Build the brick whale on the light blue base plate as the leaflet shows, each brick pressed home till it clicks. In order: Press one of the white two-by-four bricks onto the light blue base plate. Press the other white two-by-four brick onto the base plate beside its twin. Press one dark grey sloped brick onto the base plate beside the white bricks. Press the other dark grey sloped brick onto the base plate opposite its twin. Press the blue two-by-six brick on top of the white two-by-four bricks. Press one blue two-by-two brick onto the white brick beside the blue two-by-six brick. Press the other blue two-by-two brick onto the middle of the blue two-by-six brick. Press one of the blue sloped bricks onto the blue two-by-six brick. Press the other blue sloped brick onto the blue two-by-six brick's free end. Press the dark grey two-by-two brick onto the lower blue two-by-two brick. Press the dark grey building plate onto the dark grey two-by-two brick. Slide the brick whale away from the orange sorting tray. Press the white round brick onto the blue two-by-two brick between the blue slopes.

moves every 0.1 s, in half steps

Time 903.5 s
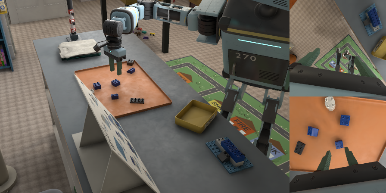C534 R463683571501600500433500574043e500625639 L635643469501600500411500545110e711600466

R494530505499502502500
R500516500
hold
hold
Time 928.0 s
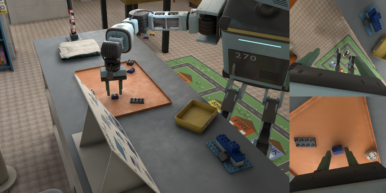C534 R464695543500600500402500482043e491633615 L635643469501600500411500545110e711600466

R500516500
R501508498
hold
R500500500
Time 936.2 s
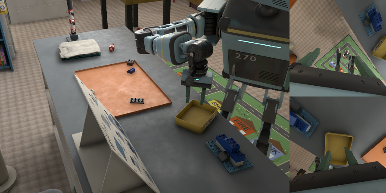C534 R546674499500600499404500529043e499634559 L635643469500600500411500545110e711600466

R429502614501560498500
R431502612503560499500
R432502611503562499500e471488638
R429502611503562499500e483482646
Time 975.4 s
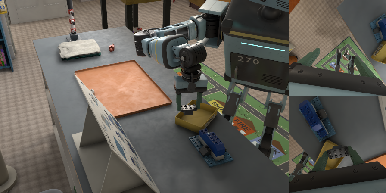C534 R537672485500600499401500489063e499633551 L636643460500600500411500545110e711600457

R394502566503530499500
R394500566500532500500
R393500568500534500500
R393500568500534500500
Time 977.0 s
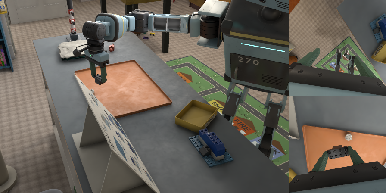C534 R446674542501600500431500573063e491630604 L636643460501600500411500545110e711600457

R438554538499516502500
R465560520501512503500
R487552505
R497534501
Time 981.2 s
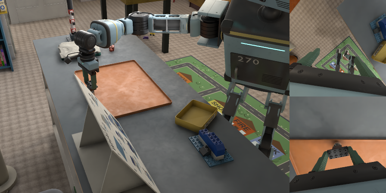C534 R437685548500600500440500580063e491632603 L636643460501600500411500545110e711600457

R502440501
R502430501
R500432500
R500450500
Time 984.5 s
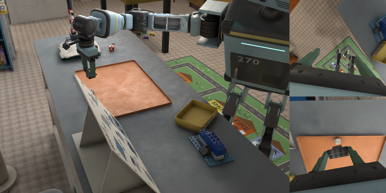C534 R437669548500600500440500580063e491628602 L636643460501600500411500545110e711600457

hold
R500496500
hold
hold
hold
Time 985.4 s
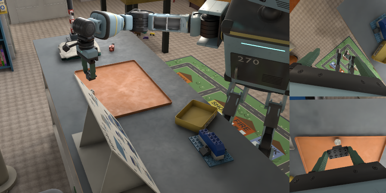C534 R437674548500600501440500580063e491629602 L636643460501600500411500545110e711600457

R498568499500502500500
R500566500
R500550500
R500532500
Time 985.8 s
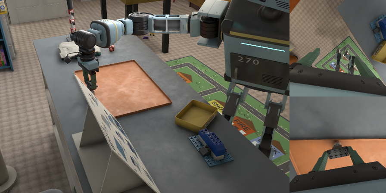C534 R437686548500600501441500581063e491632603 L636643460501600500411500545110e711600457

R500514500
hold
hold
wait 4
R500490500
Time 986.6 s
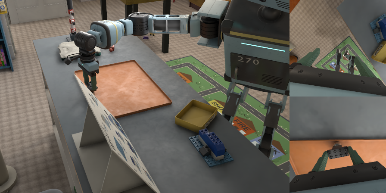C534 R437687548500600501441500581063e491632603 L636643460501600500411500545110e711600457

R500478500
R500456500
R500440500
R502432501
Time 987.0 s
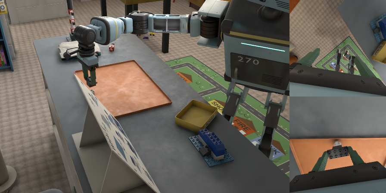C534 R437678548500600500441500581063e491631603 L636643460501600500411500545110e711600457

R503434499
R500450500
R500468500
R500486500
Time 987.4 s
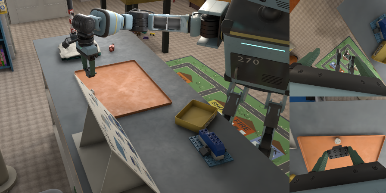C534 R437667548500600500441500581063e491629601 L636643460501600500411500545110e711600457

hold
hold
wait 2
R500510500
R500522500
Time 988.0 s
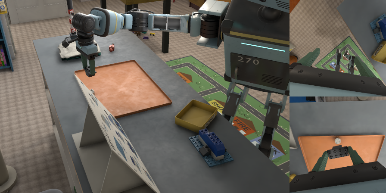C534 R437668548500600501441500581063e490629601 L636643460501600500411500545110e711600457

R500544500
R500560500
R500568500500498500500e504510512
R498566499e503508507
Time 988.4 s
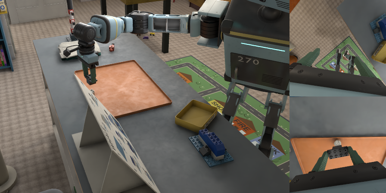C534 R437679548500600501441499581063e491631603 L636643460501600500411500545110e711600457

R498550499e502506504
R500532500
R500514500497500501500
hold
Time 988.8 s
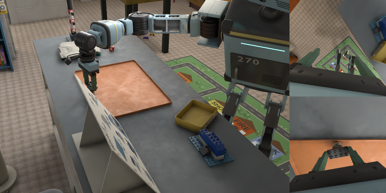C534 R437687548500600500440500580063e491632603 L636643460501600500411500545110e711600457

R500498500500500500500
hold
hold
hold
hold
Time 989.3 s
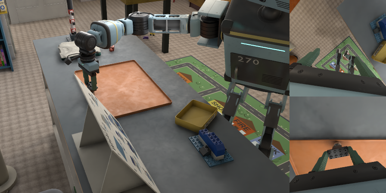C534 R437687548500600500440500580063e491632603 L636643460501600500411500545110e711600457

R500490500
R500478500
R500458500
R500440500
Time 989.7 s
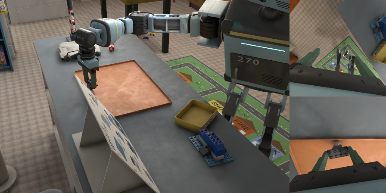C534 R437682548500600500440500580063e491631603 L636643460501600500411500545110e711600457

R502430501
R502434501
R502450501
R500470500
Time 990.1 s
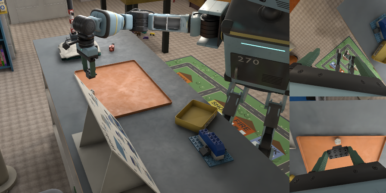C534 R437669548500600500440500580063e491629602 L636643460501600500411500545110e711600457

R500486500
hold
hold
hold
hold
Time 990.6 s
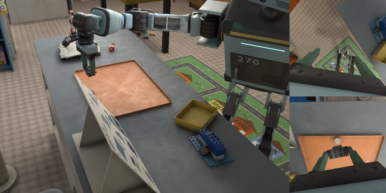C534 R437667548500600500440500580063e491628602 L636643460501600500411500545110e711600457

R500510500
R498524499
R498544499
R498560499
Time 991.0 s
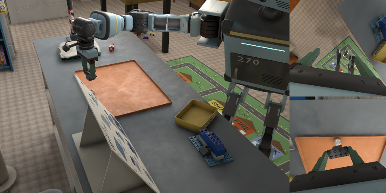C534 R437674548500600500440500580063e491629602 L636643460501600500411500545110e711600457

R497568501
R499568502
R500550500
R500530500
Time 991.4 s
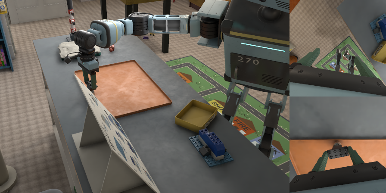C534 R437686548500600500440500580063e491632603 L636643460501600500411500545110e711600457

R500514500
R500504500
hold
hold
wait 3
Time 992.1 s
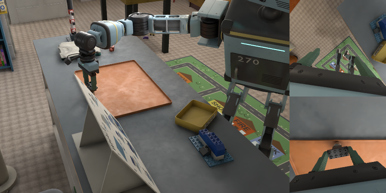C534 R437687548500600500440500580063e491633603 L636643460501600500411500545110e711600457

R500490500
R500478500
R500458500
R500440500
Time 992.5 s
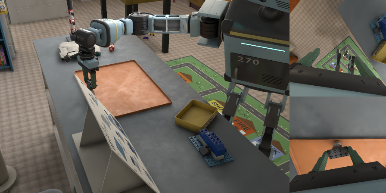C534 R437682548500600500440500580063e491632603 L636643460501600500411500545110e711600457

R500430500e497478493
R501432498
R502450501
R502470501
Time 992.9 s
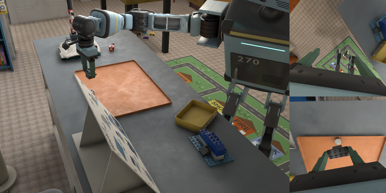C534 R437669548500600500440500580063e491628602 L636643460501600500411500545110e711600457

R500486500
hold
hold
hold
hold
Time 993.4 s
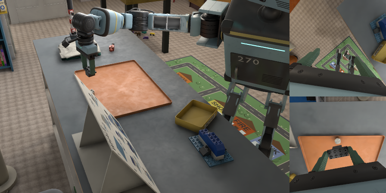C534 R437667548500600500440500580063e491628601 L636643460501600500411500545110e711600457

R500510500
R500522500
R500544500
R500560500
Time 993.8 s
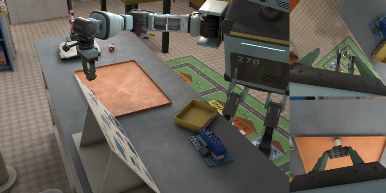C534 R437674548500600500440500580063e491629602 L636643460501600500411500545110e711600457

R498568499
R498566499
R500550500
R500530500
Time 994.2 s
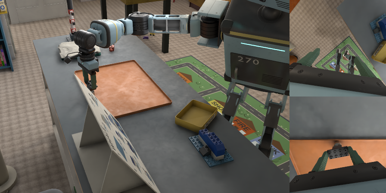C534 R437686548500600500440500580063e491632603 L636643460501600500411500545110e711600457

R500514500
R500504500500502500500
hold
hold
hold
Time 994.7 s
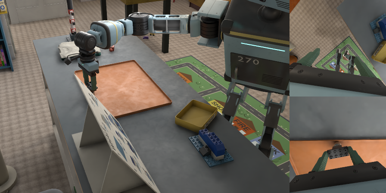C534 R437687548500600500441500581063e491633603 L636643460501600500411500545110e711600457

R500500500
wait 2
R500490500
R500478500
R500456500
R502440501
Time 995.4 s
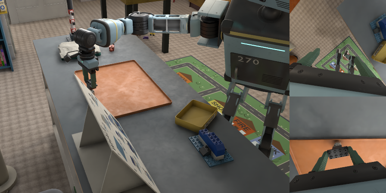C534 R437682548500600500441500581063e491632603 L636643460501600500411500545110e711600457

R502430501
R502434501
R500450500
R500468500
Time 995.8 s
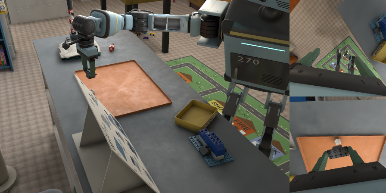C534 R437669548500600500441500581063e491629602 L636643460501600500411500545110e711600457

R500486500
R500496500
hold
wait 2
R512500493500498500500
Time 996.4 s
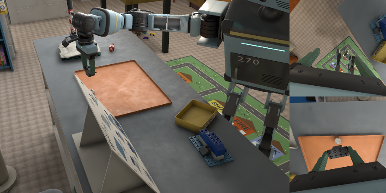C534 R437667548500600500441500581063e490629601 L636643460501600500411500545110e711600457

R525500485500496500500
R546502471500490500500e501494513
R568504457500486500500
R587504443500480500500
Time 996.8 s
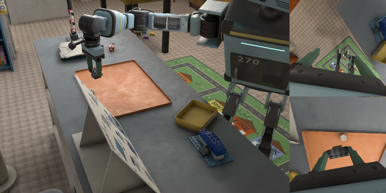C534 R446667542500600500436500577063e491628603 L636643460501600500411500545110e711600457

R599504437501474498500
R607504432499470497500
R607506432498468499500
R607506432500464500500
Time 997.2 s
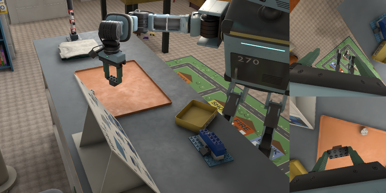C534 R468668528500600500421500562063e490630601 L636643460501600500411500545110e711600457

R607504432500462500500e495502458
R607504432501460498500
R605504431499460497500
R605506431498460499500
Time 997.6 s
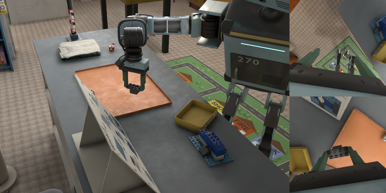C534 R491669514500600500407500536063e490631589 L636643460501600500411500545110e711600457

R604506433500460500500
R606504434500460500500e509506416
R607504432500460500500e515502411
R607504432500462500500e520504410
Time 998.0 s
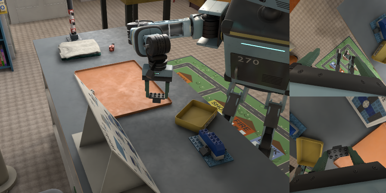C534 R514670499500600500400500507063e491632571 L636643460501600500411500545110e711600457

R607504432498464499500e528504405
R605506431498466499500e536502401
R604506433500468500500
R604508433500472500500
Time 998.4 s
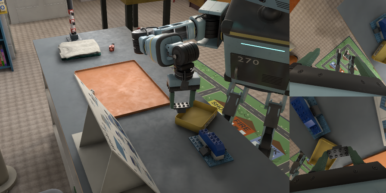C534 R537672485500600500402500481063e499633550 L636643460501600500411501545110e711600457

R599510437498478499500
R580522450498482499500
R555532465500484500500
R530532481500490500500
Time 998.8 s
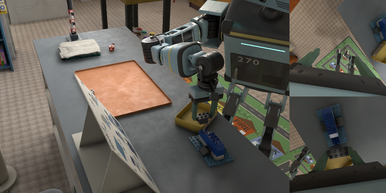C534 R554676474500600500406500467063e509635535 L636643460501600500411500545110e711600457

R510528492
R501516498
hold
hold
hold
